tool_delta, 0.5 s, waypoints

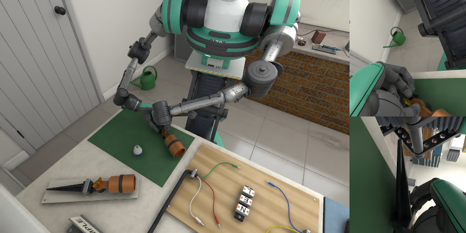R -47 636 539, 48 61 -63, 80 0 60, 27, tips 16 24 124, 21 68 125, 3 65 124, -10 43 56, -22 42 51. L -21 599 506, -1 100 0, 5 0 -100, 6, tips 20 -33 124, 15 -63 125, 6 -44 72, -10 -41 65, -22 -39 59. Base. Camera 1481, 2 72 69, 100 -3 0

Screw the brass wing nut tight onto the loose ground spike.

R504500502499501500485t501540483i499478491m502478489r500500500l500500500 L499502500499500503507t488507500i500500500m500500501r500501501l501500501 B500500500
